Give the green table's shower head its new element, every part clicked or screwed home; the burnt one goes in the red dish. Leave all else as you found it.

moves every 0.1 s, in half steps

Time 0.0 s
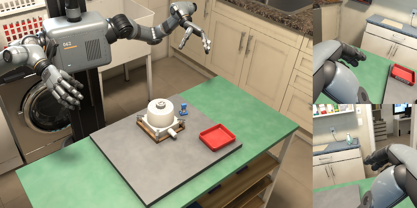C539 R436662469576564496514477404096t517487622i529606624m506607625r482607621e318678509 L547675570482565426404504527096t517513622i529394624m506393625r482393621e501708667

hold
R500494500 L500494500
R500480500e500482500 L500480500e500482500
R500464500e500464500 L500464500e499464501
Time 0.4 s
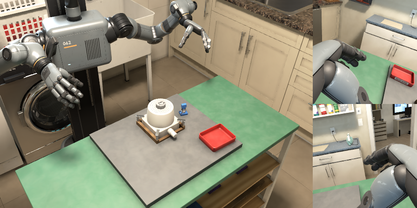C539 R436659468576564496514478404096t517487622i529606624m506607625r482607621e318677509 L547671570482565426404504527096t517513622i529394624m506393625r482393621e501706667

R499452501e500454500 L499454501e500454500
R499450501e501454499 L499450501e504454499
R500452500e501454499 L500452500e504454499
R501462499e499460501 L501462499e499460501
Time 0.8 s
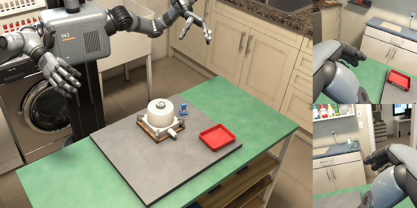C539 R436648469576564496514478404096t517487622i529606624m506607625r482607621e318667509 L547661570482565426404504527096t517513622i529394624m506393625r482393621e502696667

R500478500e497470503 L500476500e492472503
hold
hold
hold
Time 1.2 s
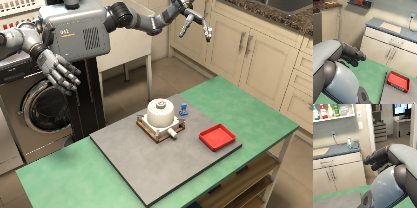C539 R436647469576564496514478404096t517487622i529606623m506607625r482607621e318663509 L547659570482565426404504527096t517513622i529394624m506393625r482393621e501693667

R501498499 L501500499
hold
B503500495
B509500481
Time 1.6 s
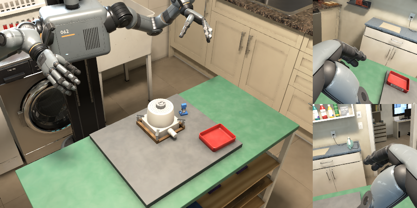C539 R435646468576564495513477404096t517487622i529606623m506607625r482607621e318663509 L547659569481565426404504527096t517513622i529394624m506393625r482393621e501693667

R499500499 L500500497 B517499465
B520499458
R498504490 L499500489 B516499468
hold
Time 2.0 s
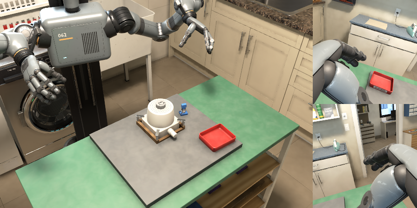C539 R423648457575564488503478402096t517487622i529606623m506607625r482607621e311663512 L545660545474565429407504538096t517513622i529394623m506393625r482393621e510693649

R501494511 L500496513
L501498518
R502496507
hold
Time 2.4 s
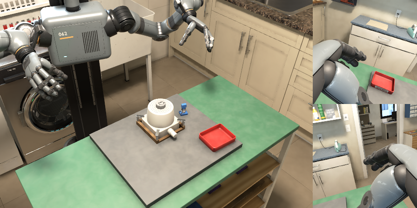C539 R425646460576564488504477403096t517487622i529606623m506607625r482607621e311663511 L545659549474565428407504537096t517513622i529394623m506393625r482393621e509693650

hold
hold
hold
hold
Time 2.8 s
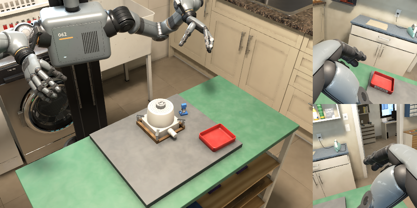C539 R424647459576564488504477403096t517487622i529606623m506607625r482607621e311663511 L545659548474565428407504537096t517513622i529394624m506393625r482393621e509693650

hold
hold
Lr500504501
Lr502523500
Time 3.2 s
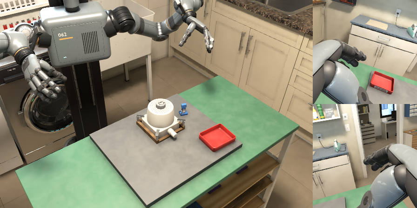C539 R424647459576564488504478403096t517487622i529606623m506607625r482607621e311663512 L545660548474565428407504537096t517513622i529394624m506393625r482395621e509693650

Lr505557482
Lr505561457
Lr503542450
hold
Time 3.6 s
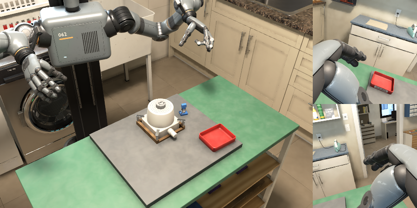C539 R424647459576564488504478403096t517487622i529606623m506607625r482607621e311663512 L545660548474565428407504537096t517513622i529394624m506393625r487459585e509693650

hold
Lr500500494
Lr500499495
Rr500497501
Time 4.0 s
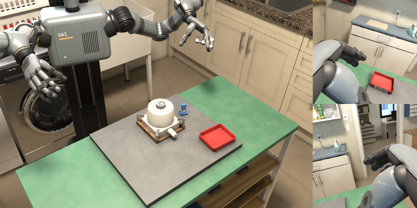C539 R424647459576564488504477403096t517487622i529606623m506607625r482607621e311663512 L545660548474565428407504537096t517513622i529394624m506393625r487460567e509693650

Rr502477499
Rr505443481
Rr505439456
Rr503458450
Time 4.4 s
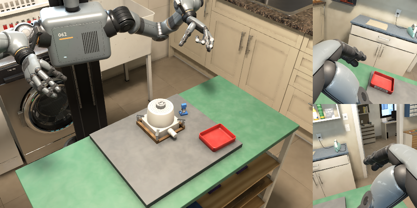C539 R424647459576564488504478403096t517487622i529606623m506607625r487545593e311663512 L545660548474565428407504537096t517513622i529394623m506393625r487460566e509693650

hold
Rr500498486
Rr500500494
Rr500501496
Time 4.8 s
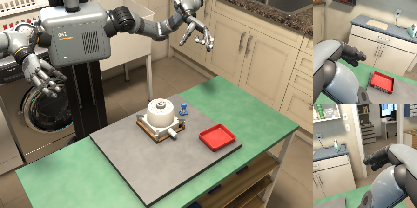C539 R424647459576564488504478403096t517487622i529606623m506607625r487540570e311663512 L545660548474565428407504537096t517513622i529394624m506393625r487460566e509693650

L498500496499500502500
L495498491498502503500
L490494484493504505500
L484492475491506508500
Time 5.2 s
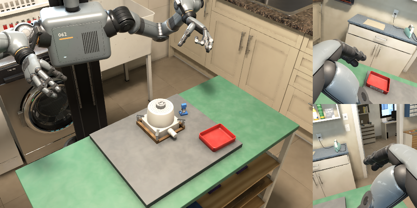C539 R424647459576564488504477403096t517487622i529606623m506607625r487540567e311663512 L543659545471562427408502538096t517513622i529394623m506393625r487460566e510693649

L479490468487510513500e509500489
L473488460485512516500e511500486
L469484455482512519500e515502481
L463480450481514523500e517502478
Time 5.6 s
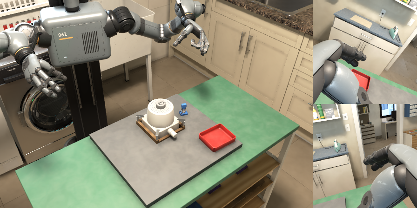C539 R424647459576564488504477403096t517487622i529606623m506607625r487540567e311663512 L537655536457548424412496546096t517513622i529394623m506393625r487460566e512693646

L458476446480516528500e518502474
L452472444478516531500e518502471
L449470442477516535500e519504469
L446468442478518541500e520502465
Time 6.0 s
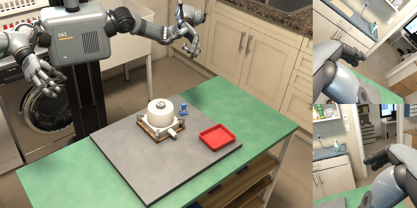C539 R424647459576564488504477403096t517487622i529606623m506607625r487540567e311663512 L526649524439523424421483558096t517513622i529394623m506393625r487460566e517693639

L446464442479520545500e523500462
L446462442481520549500e524496460
L449462442485520554500e524496457
L452464441487520558500e522494456
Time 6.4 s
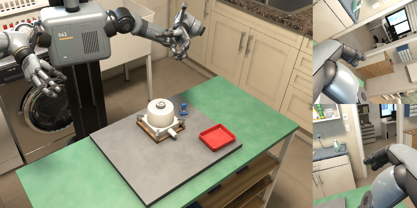C539 R424647459576564488504477403096t517487622i529606623m506607625r487540567e311663512 L514639512426488434441464572096t517513622i529394623m506393625r487460566e522693631

L455466441491520562500e522492456
L461470440496518566500e522488456
L467474438501516570500e522484456
L474484433505514571500e522482456
